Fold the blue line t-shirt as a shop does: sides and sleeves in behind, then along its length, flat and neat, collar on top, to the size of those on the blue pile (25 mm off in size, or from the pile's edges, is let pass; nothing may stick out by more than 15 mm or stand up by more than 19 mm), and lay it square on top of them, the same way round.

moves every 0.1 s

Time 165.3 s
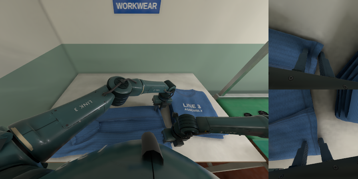C543 R545638288490600500599510508028e619556271 L540638340490599499599510508027e485555306 E508544

R499501500500500500497 L499501500500500500497
hold
R499502500499500500497 L499501500500500499497
L498501500
R499502500500500500496 L498501500500500500497
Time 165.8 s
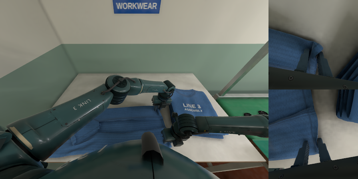C543 R544638288490599499599510508019e618556272 L539638340490600499599510508019e484555307 E508544

R499502500
R499502500500500499497 L500501501500500500497
L499501501
R500502500500501500497 L499501500500500500496
R499502499 L499501501
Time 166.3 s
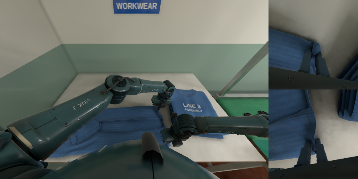C543 R543638288490599500599510508013e618557272 L539638339490599499599510508013e483555307 E508544

hold
L499502500
hold
hold
hold
R500502500499500499493 L500501501500500500494
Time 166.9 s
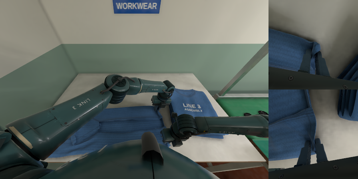C543 R543638288490599500599510508013e618557272 L539638339490599499599510508013e483555307 E508544

R500502500499500499493e498498504 L500501501500500500494
R500503500500500500495
hold
hold
hold
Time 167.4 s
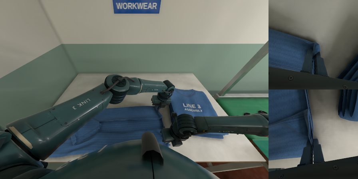C543 R543637288490599500599510508004e618556273 L539638340490599499599510508006e483555307 E508544

R501503499499500499490
hold
hold
R501503499500500500500
hold
hold
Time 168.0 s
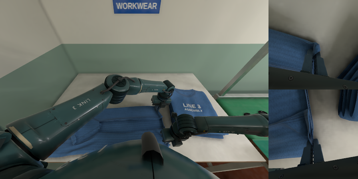C543 R543637288490599500599510508004e618556273 L539638340490599499599510508006e483555307 E508544

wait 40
R501499499499500500500 L500498500
R501495499499500501500 L501494500500500501500
R501491500500500502500 L501490501501500502500
R500489500 L501488500501500502500
R500487500500500502500 L501487500500500502500
